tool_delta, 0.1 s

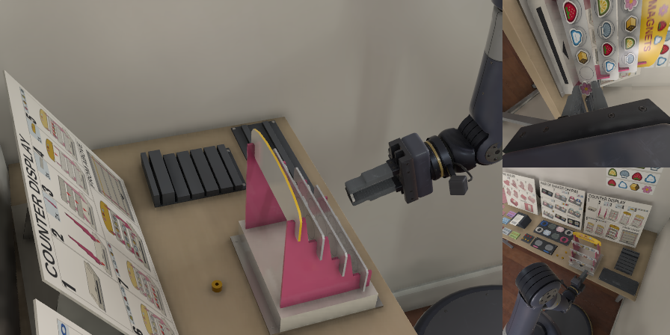R 185 710 783, -91 33 -24, -29 -94 -18, 22. Base. Camera 788, 2 65 76, 100 -3 0

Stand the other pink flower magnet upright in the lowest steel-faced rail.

R507499509481503506495
